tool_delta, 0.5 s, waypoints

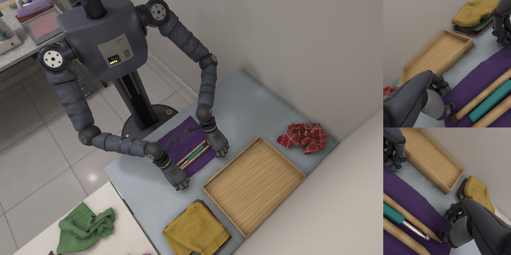R -127 1021 287, 1 100 -1, 73 -2 -68, 28, tips 14 25 124, 21 66 125, 4 68 125, -12 69 121, -28 70 109. L 35 1020 417, 1 100 -2, -55 2 84, 27, tips 14 -25 124, 21 -67 125, 4 -67 125, -13 -66 122, -28 -69 109. Base. Camera 1835, -7 88 48, 100 8 0

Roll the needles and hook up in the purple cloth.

R499493503500500500487t500505501i500490500m500492500r500492500l500489500 L499507502500500500485t501494501i500509500m500509500r500512500l500511500 B500500500
